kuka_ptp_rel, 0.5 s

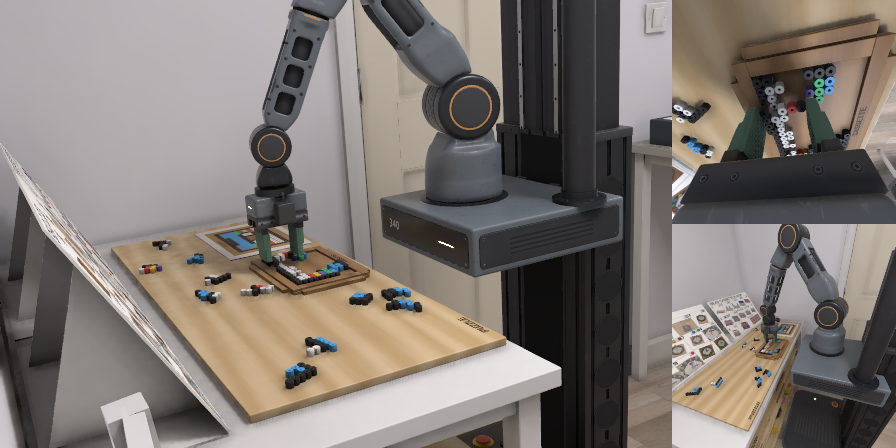R joints 15 27 129 1 23 73, 391 -88 828, 0 1 -100, -100 -2 0, 49. Torso joints 485. Base. Camera 832 1145 1208, -40 -88 -25, -90 43 -8

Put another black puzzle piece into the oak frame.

PTP_REL {A1 0.15, A2 1.14, A3 0.16, A4 0.47, A5 -1.57, A6 -0.11}
GRIP(42.8)
